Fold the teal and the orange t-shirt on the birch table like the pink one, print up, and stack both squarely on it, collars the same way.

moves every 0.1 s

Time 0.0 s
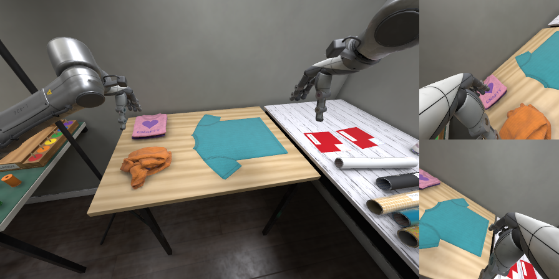C540 R569550353500600500496500600104t509490633i525612635m507613635r489613631e641535292 L429570369500600500504500400104t509510633i525388635m506387635r489387631e366560295

R500499499 L500499499
B502497501
B508490504
B517480509
B525470513
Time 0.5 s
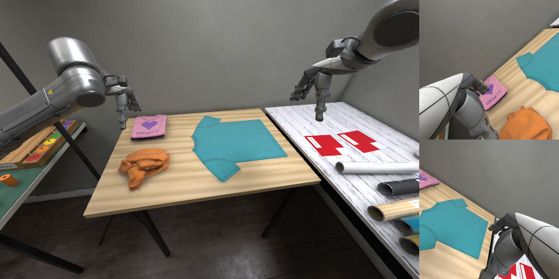C540 R570549353500600500496500600104t509490633i525612635m507613635r489613631e641535291 L429570370500600500504500400104t509510633i525388635m506387635r489387631e366560296

B531463516
B536457518
B539454520
B540453521
B539454520
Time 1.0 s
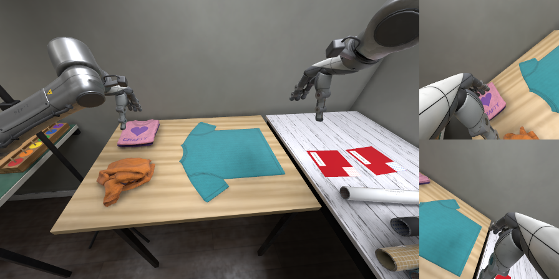C540 R569550353500600500496500600104t509490633i525612635m507613635r489613631e639535289 L429570370500600500504500400104t509510633i525388635m506387635r489387631e364560294

B536457519
L499499498 B531462516
R498498497 B525470513
B517479509
B509489505
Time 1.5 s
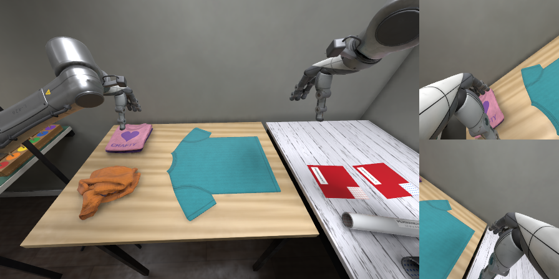C540 R569550352499600500496500600104t509490633i525612635m507613635r489613631e639535290 L429570369500600499504499400104t509510633i525388635m506387635r489387631e365559294

hold
hold
hold
hold
hold
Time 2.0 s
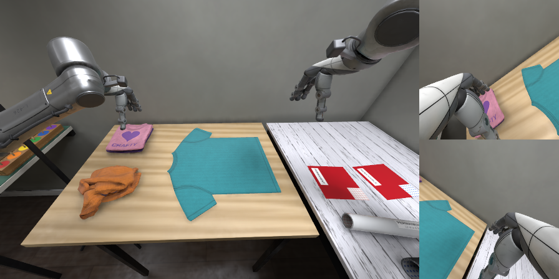C540 R569550353500600500496500600104t509490633i525612635m507613635r489613631e641535292 L429570369500600500504500400104t509510633i525388635m506387635r489387631e366560295

R500498499 L500498499
R499492498e499495502 L499493498e501495501
R499486498e499488501 L499486498e501488501
R500481498e499484502 L500480499e501483502
R501476499e498481503 L500476499e502480503
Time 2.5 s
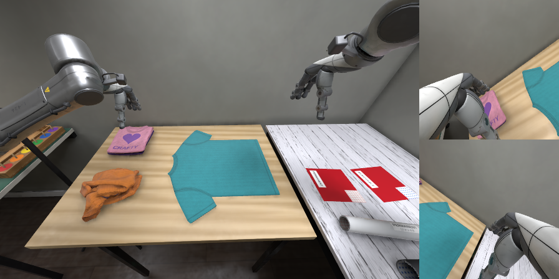C540 R569548352500600500496500600104t509490633i525612635m507613635r489613631e641534292 L429569369500600500504500400104t509510633i525388635m506387635r489387631e366559296

R500477500e498481503 L500477499e502480502
R500482499e499484502 L500482499e501483501
R499482498e499484502 L500482499e501483501
R499482498e499483502 L500482499e501484501
R500480499e499482502 L499480499e501483501
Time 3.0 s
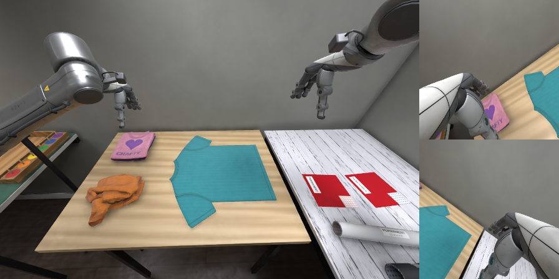C540 R569548352500600500496500600104t509490633i525612635m507613635r489613631e640535292 L429568369500600500504500400104t509510633i525388635m506387635r489387631e366559296

R500481499e499482502 L500481498e501482501
R500479499e499481502 L500479498e501481501
R500479499e499480502 L500479499e501480501
R500478498e499480501 L500478499e501480501
R500480498e499482502 L499480499e501482501
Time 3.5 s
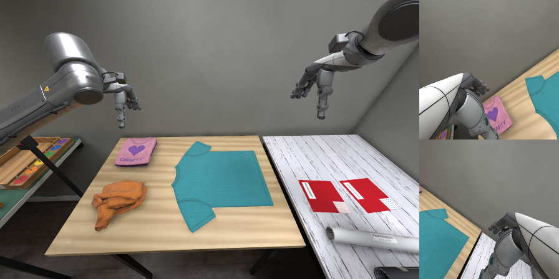C540 R569548352500600500496500600104t509490633i525612635m507613635r489613631e641534292 L429568369500600500504500400104t509510633i525388635m506387635r489387631e366558296

R500480499e499482502 L499480499e501482501
R499480499e499481502 L500480499e501481501
R500482499e499482501 L500481499e501482501
R500486499e500485501 L500486498e501486500
R500492498e500491501 L500492498e501492500
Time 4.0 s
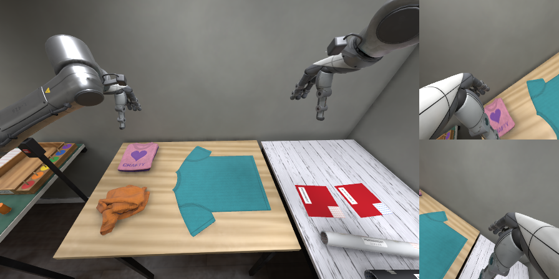C540 R569549353500600500496500600104t509490633i525612635m507613635r489613631e641535292 L429569369500600500504500400104t509510633i525388635m506387635r489387631e366559295

hold
R500499499
hold
hold
hold
R499499498
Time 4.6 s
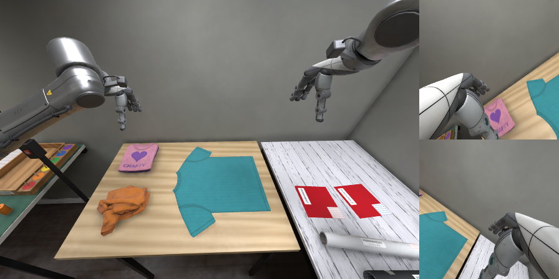C540 R569550352500600500496500600104t509490633i525612635m507613635r489613631e641535291 L429570369500600500504500400104t509510633i525388635m506387635r489387631e366560295

R496500498500500502500
R490502498500500506500e500504501
R484504497499501511500e501504499
R478506495498502515500e502504498
R473506494497502519500e502506498
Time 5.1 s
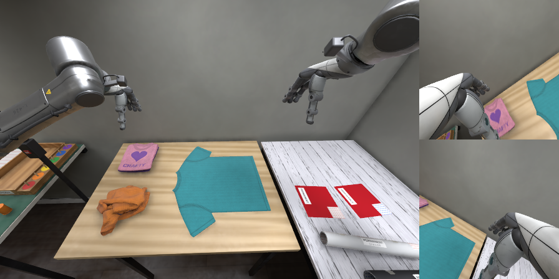C540 R562552351485599498498501600104t509490633i525612635m507613635r489613631e641536291 L429570369500600500504500400104t509510633i525388635m506387635r489387631e366560295

R468505492495503524500e503509497
R463503489492505529500e502512498
R460499487489507534500e504512495
R459494486485508538500e505512493
R461487485481510541500e505514493
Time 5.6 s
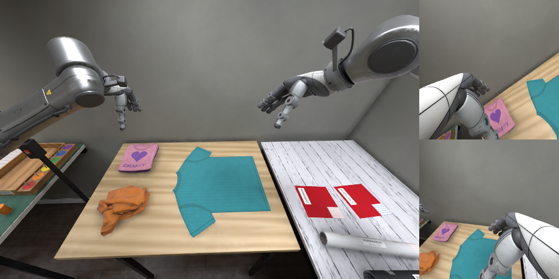C540 R540551345434574487503520598104t509490633i525612635m507613635r489613631e644541288 L429570369500600500504500400104t509510633i525388635m506387635r489387631e366560295

R464481486476513544500e505516493
R471475490471515547500e505516491
R479470496467516549500e506517490
R489467505462517551500e506517491
R500467513456518554500e504519492
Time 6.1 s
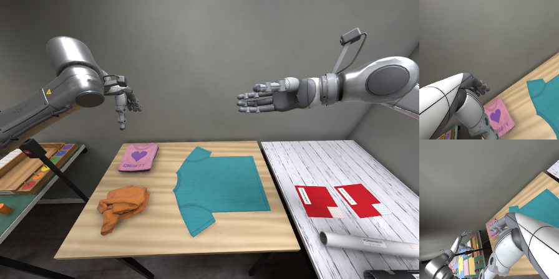C540 R524534343401489494487569571104t509490633i525612635m507613635r489613631e647548283 L429570369500600500504500400104t509510633i525388635m506387635r489387631e366560295

R509472521451517556500e503524494
R518482528447516559500e499529499
R525497535442515561500
R531515538440513562500
R534534538440514561500e493540503
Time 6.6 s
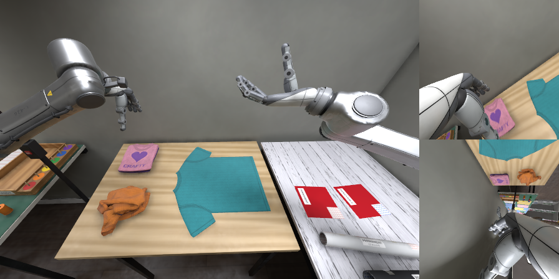C540 R537527363462438568417556505104t509490633i525612635m506613635r489613631e647564281 L429571369500600500504500400104t509510633i525388635m506387635r489387631e366560295

R535553533441515560500e492537501
R533569525443517558500e492536499
R528579514446519554500e492535497
R523587502448522550500e491533496
R518588490452524545500e491531495
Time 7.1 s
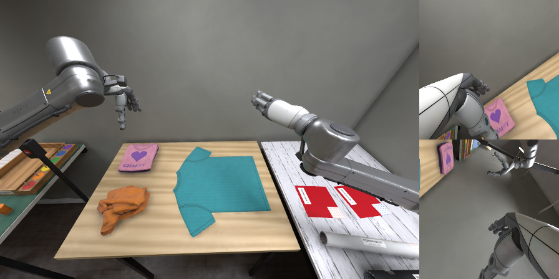C540 R555562376515519597407470520104t509490633i525612635m506613635r489613631e643581279 L429570369500600500504500400104t509510633i525388635m506387635r489387631e366560295

R512586479455525539500e491529494
R508580470459525533500e491526494
R505572465463526528500e492523494
R503562462467525522500e492521495
R501552462471522517500e492518495
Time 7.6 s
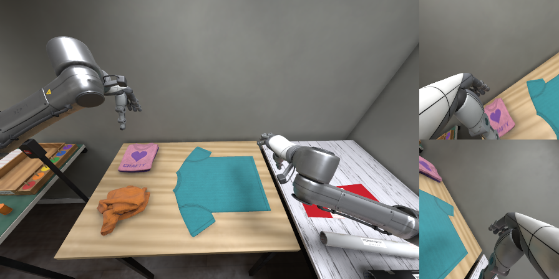C540 R560612358511592538463468587104t509490633i525612635m506613635r489613631e639595274 L429570369500600500504500400104t509510633i525388635m506387635r489387631e366560295

R500543464476519512500e493515495
R500533467480517509500e494513496
R500524473484513506500e495510498
R500517480488509504500e496507500
R500510487493506502500e497504501
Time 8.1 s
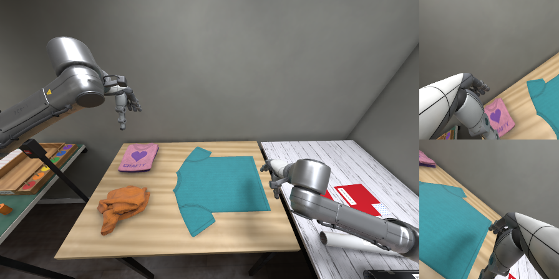C540 R560629342501600505492495600104t509490633i525612635m507613635r489613631e637602271 L429570369500600500504500400104t509510633i525388635m506387635r489387631e366560296

R500504493497503500500
R500500497499501500500
hold
hold
hold
L500501499
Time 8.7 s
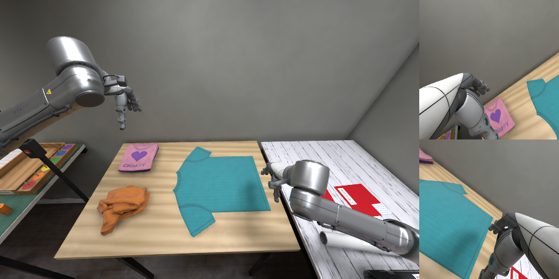C540 R560631340500600500496500600104t509490633i525612635m507613635r489613631e637602271 L429570369500600500504500400104t509510633i525388635m506387635r489387631e366560296

R500500499t500502500i500499500m500499500r500498500 L503508498t500497501i500502501m500501500r500501500
R500501499t500509502i500495501m500497500r500497500 L507515498t500491502i500505501m500503500r500503500
R500502498t500502500i500498500 L509518497t500498500i500502500
R500502498t500508501i500495501m500497500r500497500 L509519497t500492502i500502501m500503501r500503500
R500502498t500499499i500499500m500499500r500499500 L509520496t500502499i500494498m500501500r500501500
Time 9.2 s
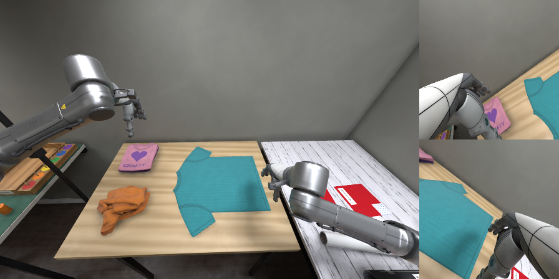C540 R561632339500600500496500600097t510496634i525608636m506610635r489610631e636602270 L432578369500600500504500400096t510504635i525395637m506390636r489390631e367565296

R499502499t500500499i500498500m500496500r500496500 L510520495t500500499i500498498m500503499r500503500
R499503499t500504500i500498500m500498500 L511521495t500502499i500500499m500499499
R500503498t500516501i500492501m500495500r500495500 L511523494t500492501i500505501m500503500r500504500
R500504498t500502500i500499500m500498500r500498500 L512524493t500499500i500501500r500501500
R500504498t500498499i500498499m500495500r500496500 L513524492t500498499i500504499m500505500r500504500
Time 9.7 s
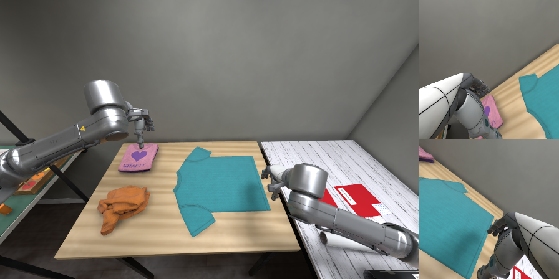C540 R560634339500600500496500600084t511504634i525602636m506605635r489604631e636603269 L439592366500600500504500400090t510501634i525395636m506394635r489394631e369573296

R500504498t499496499i500499499m500496500 L514525492t500500499i500502499m500504500
R501505498t500501500i500497500m500495500r500495500 L514527491t500496500i500502500r500505500
R500505498t500504500m500499500r500496500 L515528489t501482500i500510501m500507500
R500505498t501513501i500494501m500497500r500495500 L516528488t500498500i500505500m500503500
R500506498t500501500i500500499m500499500r500499500 L517529487t500502500i501500500r500504500
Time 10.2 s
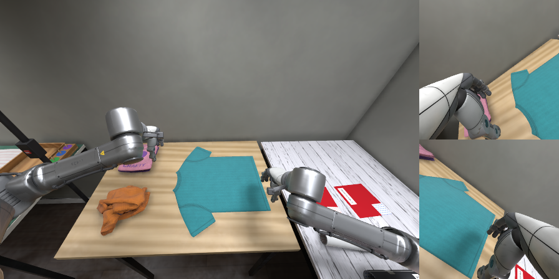C540 R561637339500600500496500600073t512509634i525597636m506599635r489597631e636605268 L448607361500600500504500400074t512492634i524404636m506401635r489400631e373583295

R500507498t500501500i500498499m500495500r500497500 L518529487t500495500i500503500m500504500r500506500
R500508498t500501499i500497499m500495500r500495500 L518529486t500500499i500502500m500502500r500501500e510519499
R500508498i500494500m500494500 L519529485t500498499i500504499m500504500r500502500
R500508498t501504500i500494500m500495500r500495500 L519529484t500499500i500504500m500505500r500505500
R500508498t501505500i500494500m500495500r500495500 L520529482t501495500i500505500r500505500
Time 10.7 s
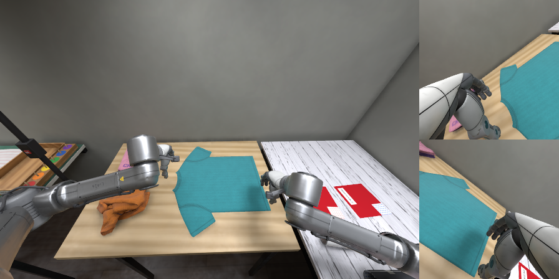C540 R561642338500600500496500600064t512511634i525591635m506591635r489591631e635607265 L458624353500600500504500400067t512490634i525408635m506407635r489407631e379595294

R500508498t501505500i500494500m500495500r500495500 L521527481t501495500i500506500m500505500r500505500
R500508498i500495500m500495500r500495500 L521526479t501496500i500505500m500505500r500505500
R500509498t501504500i500495500m500495500r500495500 L521525477t501496500i500505500m500505500r500505500
R499509498t501504500i500495500m500495500r500495500 L520524476t501496500i500505500m500505500r500505500
R499508498t501504500i500495500m500495500r500495500 L519522475t501496500i500504500m500505500r500505500e513518494
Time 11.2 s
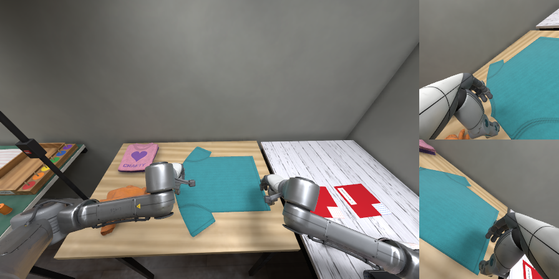C540 R560647338500600500496500600049t513518634i525582635m506583635r489583631e634609263 L470638342500600500504500400052t513483634i525416635m506415635r489414631e387608291

R499508498t501503500i500496500m500495500r500495500 L517520475t501496500i500505500m500505500r500505500
R500508498t500503500i500496500m500495500r500495500 L515517475i500503500m500504500r500504500
R500508498t500503500i500496500m500495500r500496500 L515515475t501497500i500503500m500504500r500504500
R500507499t500503500i500497500 L514512474t501497500
R499507499t501503500 L512510474t500494500i500504500r500503500
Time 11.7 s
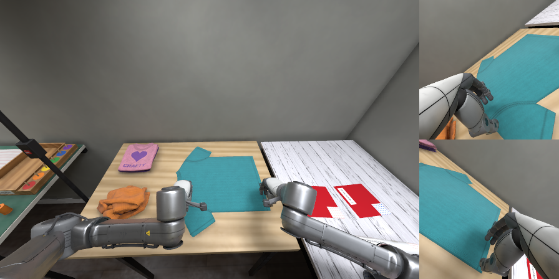C540 R561652337500600500496500600038t514523634i525576635m506576635r489576631e634611260 L478647328500600500504500400041t514478634i525421635m506421635r489420631e395618287

R499507498t500501500i500501500 L511509475t500501500i500501500r500501500e510511493
R500507498t500509499i500495499m500497499 L510509476t500499500i500502500m500503500r500502500e509510494
R500507499t500500501i500500501m501500500 L508509478t500496500i500502500m500501500e508510493
R499507499t500501500i500500501m501500500 L507510481t501486498i500507499m500503499r500502500e506510491
R499507499t500498501m500501501 L505512484t500499500i500501500m500501500e504508491
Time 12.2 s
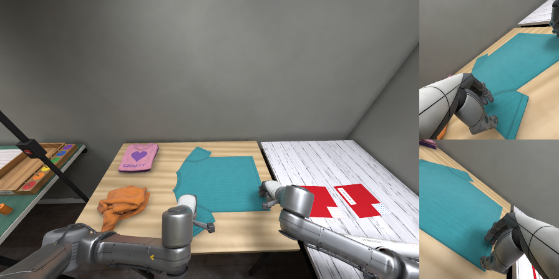C540 R561656337500600500496500600034t515526634i525576636m507575635r489576631e633613259 L483652318500600500504500400031t515472633i525426635m506423635r489423631e399624283

R499506498 L503513486t500498500i500501500m500501500e502506492
R499506498 L503514488t499505501i500497500
R500505499 L502515490i500498500
R500503499 L501510494
hold
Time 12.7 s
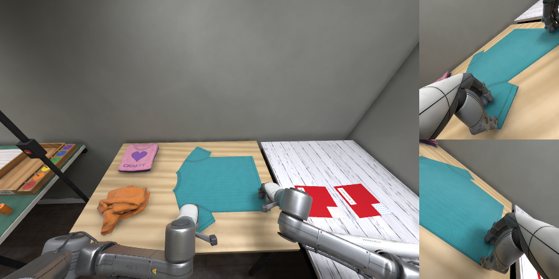C540 R561659337500600500496500600034t514526635i525576636m506575636r489576631e632614257 L485659313500600500504500400033t515474634i525425635m506424635r489424631e400628278

hold
L499499499
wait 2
R499498499 L499499499
L498499498
R499498499
L499499499
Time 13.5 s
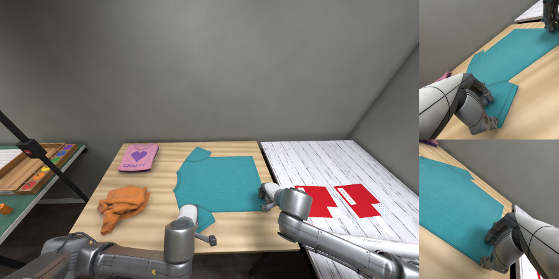C540 R560659337500600500496500600034t514526635i525576636m506575636r489576631e632614257 L485659312500600500504500400034t515474634i525424635m506424635r489424631e400628278

R499499499
hold
R499500499 L500500499
R499502499 L500502499
R499504499 L500504499
R499506500 L500506498
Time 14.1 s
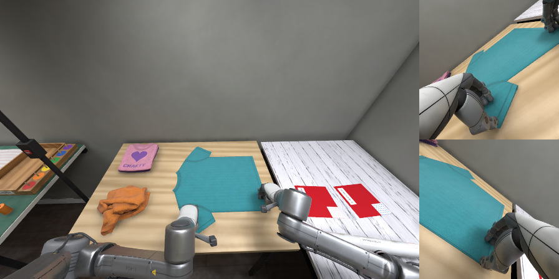C540 R560660337500600500496500600034t514526635i525576636m506575636r489576631e632614257 L485660312500600500504500400034t515474634i525424635m506424635r489424631e400628277

R499506500 L500507498
R499506500 L499507499
R499506500e500499502 L499506499
R499506499m500501500e500499502 L499506498
R500507499499499500500m500502500e499501500 Lm500500501
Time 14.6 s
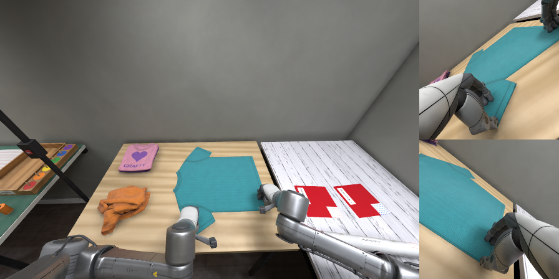C540 R560663338500600501496499600033t514525634i524574635m506574635r489576631e631615258 L485663313500600501504501400033t515474634i525424635m506424635r489424631e400628277

Ri501502500e498503499 L499506499i500500501
Li500499501m500499501r500501500
Rt500501499 Lt500495499i500501500m500501500r500505500
Rm500502501 Lt501490498i500504499m500502499
R499505499t500501500r500497500 L499505499t501482496i499508498m500504499
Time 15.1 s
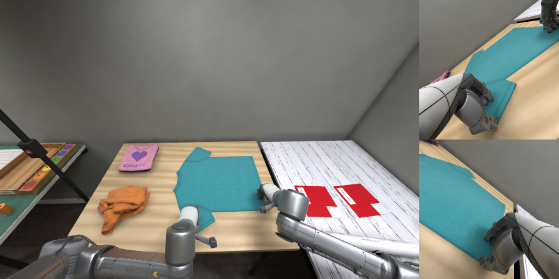C540 R560663338500600501496499600033t514525634i525574635m506575635r489576631e631615258 L485663313500600501504501400028t515470633i525426635m506425634r489428631e400628277

R499503499t501513498i500496499m500498500r500495500 L499502499t502475491i499514496m500507498
R500501500t502526493i499488497m500495498 L499500500t502474489i499516495m500508498r500501500
R500501501t504535487i498482495m500491497r500497500 L500499501t501482492i499513496m500507498r500503500
R499501501t502526489i498485496m500491498r500497500 L500499501t500486494i499511497m500506499r500504500
R499500500t500515494i499489497m500493499r500496500 L499499501t500486494i498513496m500505499r500504500
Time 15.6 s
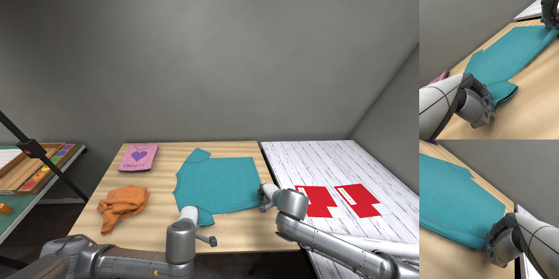C540 R560663338500600500496500600000t519549628i524564633m506567632r489570631e631615258 L485663313500600500504500400000t519450628i524435633m506436632r489431631e400628276

R500499501t500515493i499487496m500494499r500496500 L499499501t500484493i498514496m500505500r500504500
R500500502t501517492i499486495m500494499r500495500 L499500502t501484492i498515495r500504500
R499500502t501518492i498485495m500493499r500496500 L500500502t501482492i498517495m500505499r500504500e499497505
R499500502t501518491i498484494m500493498r500496500 L500500502t501481491i498517494m500506498
Rt501519491i498483494m500492498 L499500502t501480490i498518493r500502500
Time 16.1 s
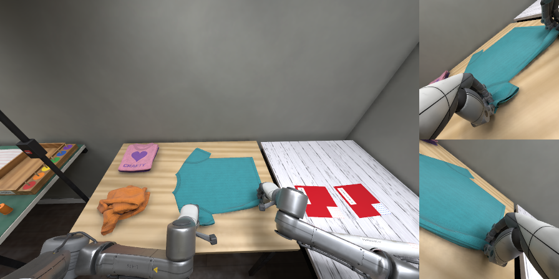C540 R560663339500600500495500600000t519550629i524564634m507564634r489564631e631615259 L485662314500600500504500400000t519450629i524436634m506438633r489437631e400627278

R500501501t501520490i498482493r500497500 L499501501t502479490i498519493m500507498r499503500
R500501502t502521490m499492497 L499501501t502479490
R500501502t502522489i498482493m499492497r500498500 L499501502t502479489r500502500
Rt502522489i498481493 Lt502478488i498520492m499508497r500502500
R500501500t502522489m500492497r500499500 Lt502477488
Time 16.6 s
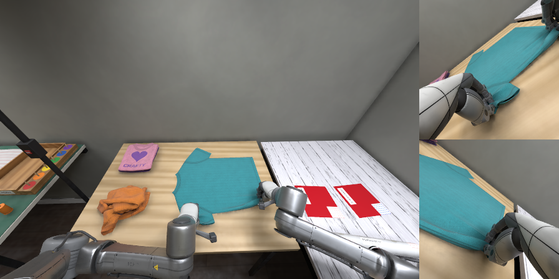C540 R560662341500600500495500600000t519549630i524563635m506562634r489560631e631615260 L485662315500600500504500400000t519450630i524436635m506440634r489441631e399627279

Rt502523488i498481492m500492496r500498500 Lt502477488i498521492
Rt502523488i498480492m500491496 Lt502477488
Rt502524488 Lt502477488m501507497r500501500
Rt502524488 Lt502477487
Rt502524488m499490496r500499500 Lt502476487i496521491m500508496r500501500
Rt502524487i496480491 Lt502476487
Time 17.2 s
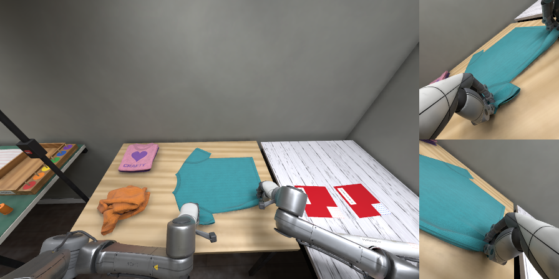C540 R560662341500600500495500600000t519550631i526562635m506561635r489558631e631615260 L485662315500600500504500400000t519449630i528438635m506440634r488443631e399627279

Rt502524487 Lt502476487r500501500
Rt502524487i494481492r499499500 Lt502476487i492518492m500509496
Rt502524487m500491496 Lt502476487
Rt502524487r500499500 Lt502477487
Rt502524487i496480491 Lt502477488
